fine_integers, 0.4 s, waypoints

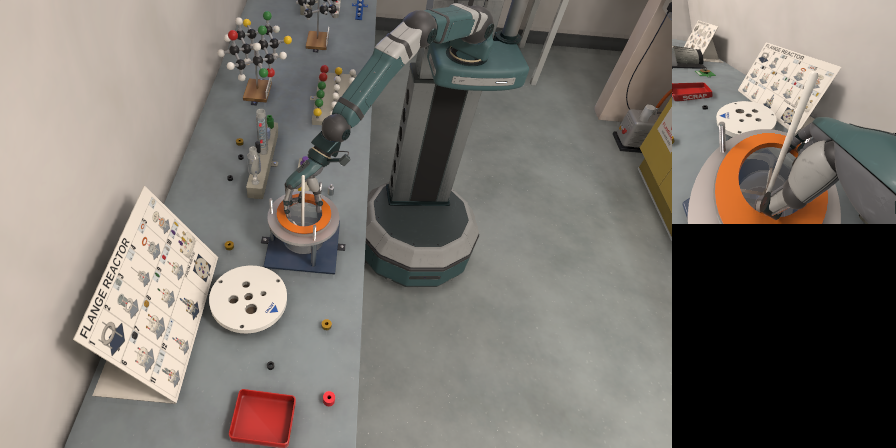R 643 -542 137, 42 10 -90, 27 -96 2, 47, tips 16 4 125, 16 88 126, 6 44 74. Base. Camera 1614 -550 1173, -66 7 -74, 4 100 5
64316,-54221,13720,-29986,-4192,-6865,4710,1608,391,12528,1550,8837,12579,646,4366,7417,0,0,0

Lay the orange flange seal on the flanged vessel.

64316,-54221,14120,-29986,-4193,-6967,3035,1605,1868,12453,1603,7058,12432,646,4366,7116,0,0,-1
